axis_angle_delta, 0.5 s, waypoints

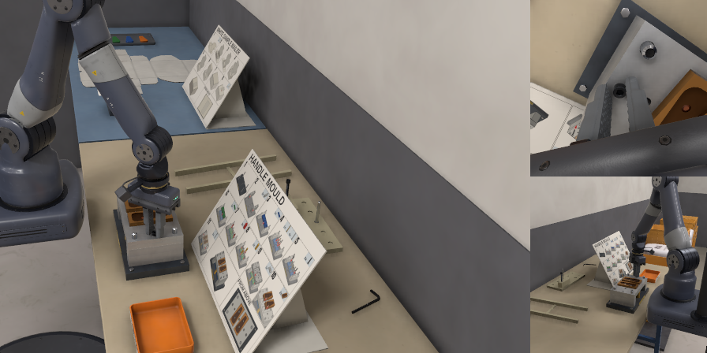R 326 -186 107, 0 0 -100, -74 67 0, 18. Base. Camera 159 -1294 899, 32 81 -49, 94 -32 7

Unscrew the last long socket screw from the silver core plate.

position: 0.0 0.0 0.0; rotation: 0.00 0.00 -1.00 62.3
base: 0.0 0.0 0.0
